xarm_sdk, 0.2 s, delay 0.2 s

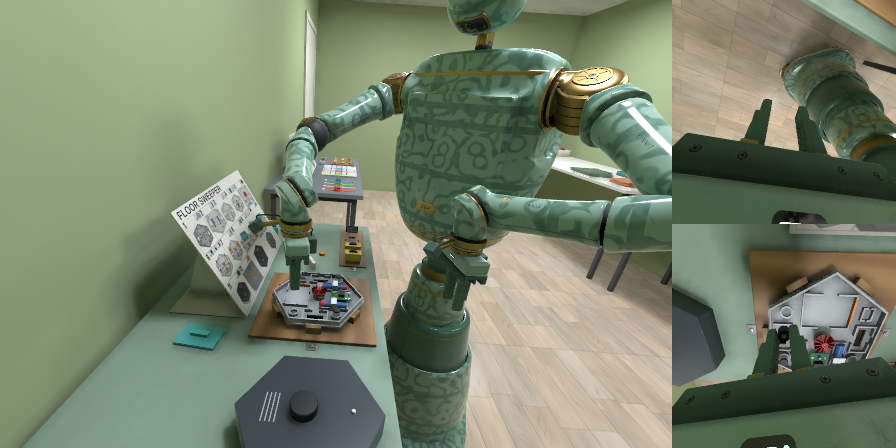R 505 -66 119, 1 1 -100, -43 -90 -1, 14. L 253 180 122, 0 0 -100, -50 -87 0, 32. Base. Camera 814 446 512, -59 -71 -38, -79 61 6
right.set_servo_cartesian([504.5, -66.4, 119.3, -179.3, -0.5, -25.6])
right.set_gripper_position(111)
left.set_servo_cartesian([252.7, 179.5, 122.1, 179.8, 0.2, -29.9])
left.set_gripper_position(244)
base.move(0.0, 0.0, 0.0)

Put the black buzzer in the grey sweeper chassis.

right.set_servo_cartesian([504.2, -67.4, 113.7, -179.4, -0.4, -25.6])
right.set_gripper_position(0)
left.set_servo_cartesian([251.9, 179.3, 122.5, 179.9, 0.2, -29.9])
base.move(0.0, 0.1, 0.0)
